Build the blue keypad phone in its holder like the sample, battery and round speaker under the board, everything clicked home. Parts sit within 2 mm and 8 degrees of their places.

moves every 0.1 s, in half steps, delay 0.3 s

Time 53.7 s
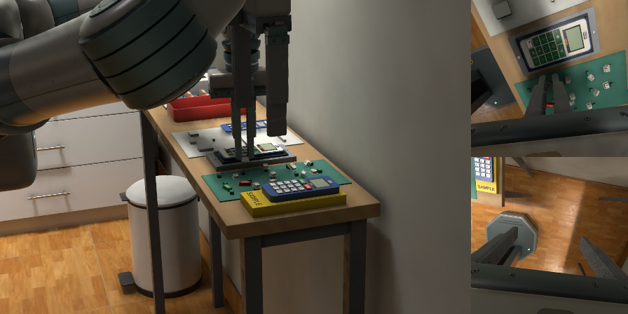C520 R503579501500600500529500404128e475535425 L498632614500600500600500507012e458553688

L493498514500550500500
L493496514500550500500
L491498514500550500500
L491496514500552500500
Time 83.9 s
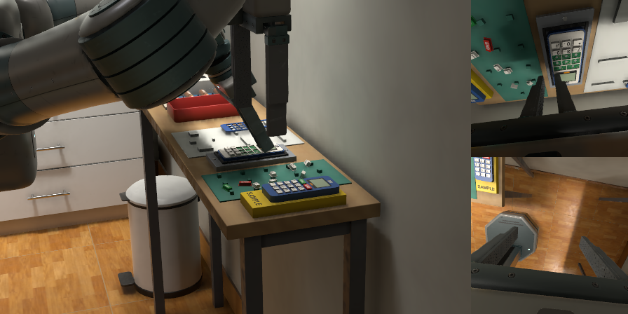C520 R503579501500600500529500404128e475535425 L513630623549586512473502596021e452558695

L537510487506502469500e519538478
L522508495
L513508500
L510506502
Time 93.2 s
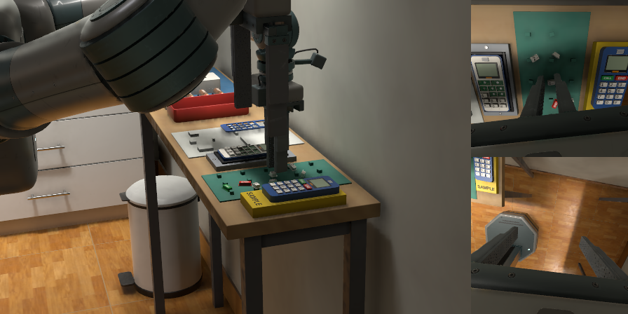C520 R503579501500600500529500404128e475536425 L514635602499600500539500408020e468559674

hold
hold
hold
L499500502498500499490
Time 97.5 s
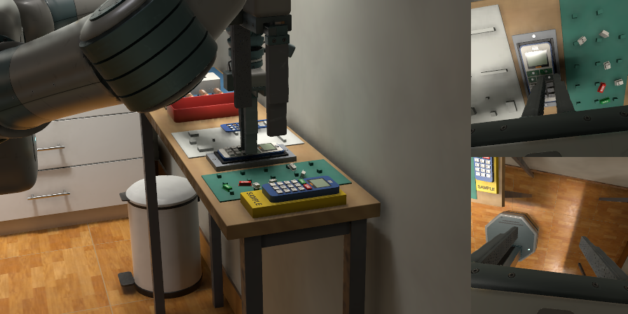C520 R503579501500600500529500404128e475536425 L501633626500600500528500404018e452559695

L523502405500480500500
L528510389500476500500
L528518385500476500500
L525524390498478499500
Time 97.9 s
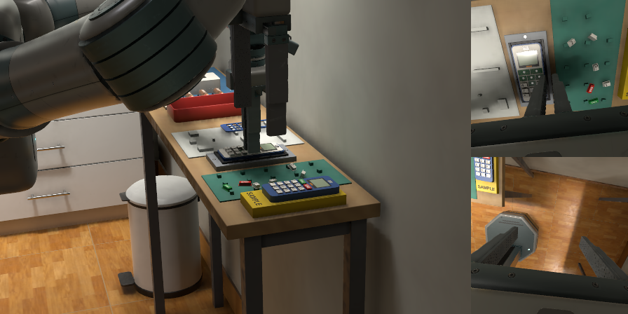C520 R503579502500600500529500404128e475536425 L503631619500600500533500405013e455557691

L521524408498482499500
L513520435498486499500
L507516461
L502514481
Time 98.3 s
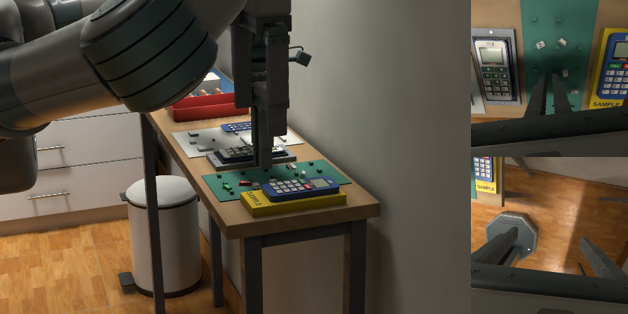C520 R503579501500600500529500404128e475536425 L507634601499600500544501410013e466558677

L501512494
L499510497
L498506499e502500496
hold
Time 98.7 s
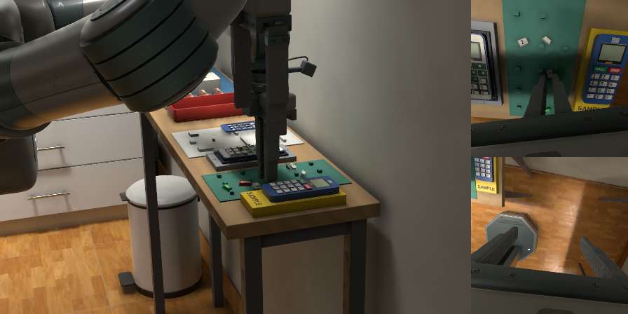C520 R503579501500600500529500404128e475536425 L509637595499600500548500413013e470561670

L497500501
hold
hold
hold
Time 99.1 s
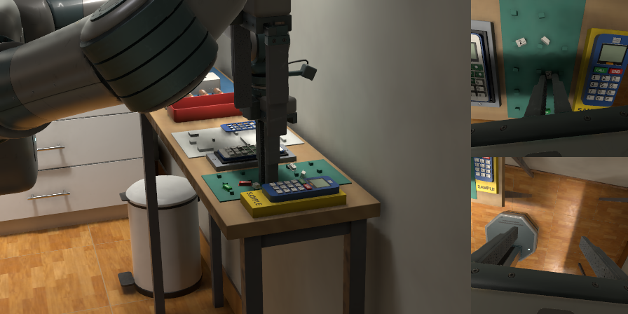C520 R503579501500600500529500404128e475536425 L509638594500600500549500413013e471561670

hold
L496498503
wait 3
L499498502501500498495
hold
hold
L497498501500500500500
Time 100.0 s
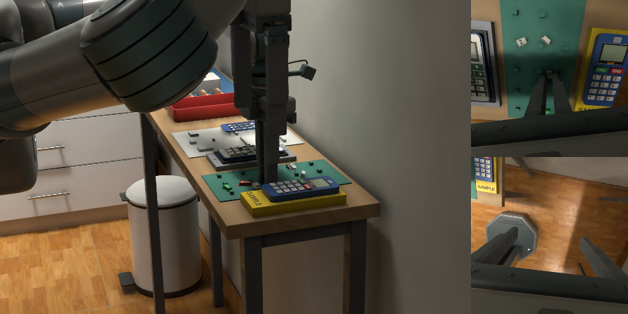C520 R503579501500600500529500404128e475536425 L509638595500600500548500413013e470561670

hold
L497492501
L497486501500498500500
L497480505500494500500
L494478513500488500500
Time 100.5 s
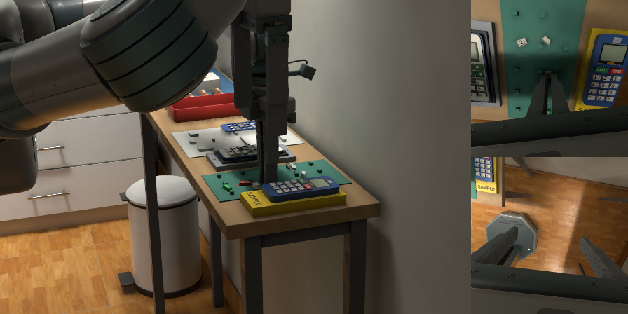C520 R503579501500600500529500404128e475536425 L509638595500600500548500413008e471561670

L492476523500476500500
L487474532500464500500
L484474539500454500500
L482474542500450500500
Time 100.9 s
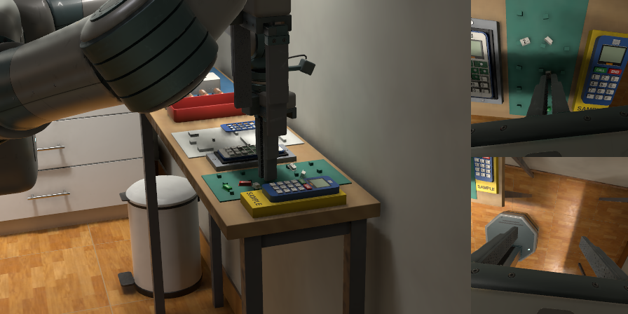C520 R503579501500600500529500404128e475536425 L509636595500600500552500414008e470559671

L483476545500448500500
L483478545500448500500
L482482547500446500500
L482484547500446500500
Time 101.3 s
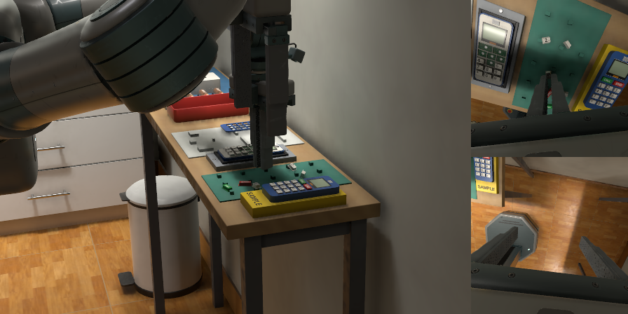C520 R503579501500600500529500404128e475536425 L507632601500600500570500429008e467557675

L482488547500446500500
L481490544500448500500e472488536
L483494545500448500500
L483496545500448500500
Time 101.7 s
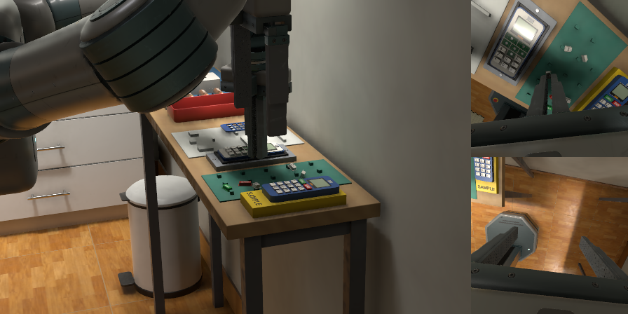C520 R503579501500600500529500404128e475536425 L504629608500600500588500452008e463555681

L483498545500448500500
L482500547500446500500
L482504547500446500500
L483506545500448500500
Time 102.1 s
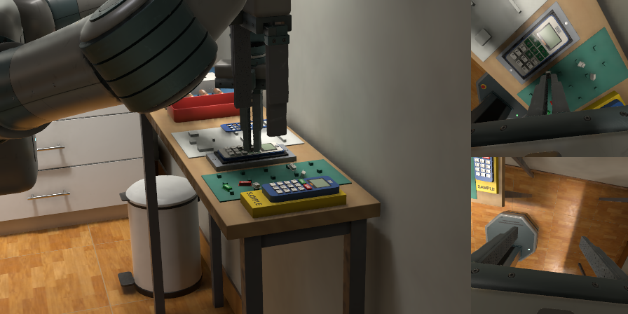C520 R503579501500600500529500404128e475536425 L502628615500600500598500479008e459553687

L482510542500450500500
L484512539500456500500
L488512530500466500500
L491510520500476500500
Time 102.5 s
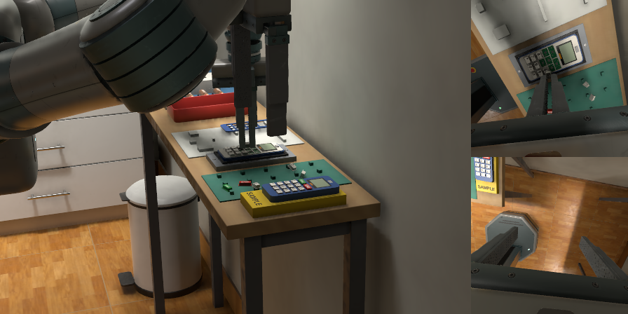C520 R503579501500600500529500404128e475536425 L500629622500600500600500507008e454553692

L495508511
L497508505
L498506504
L497506501
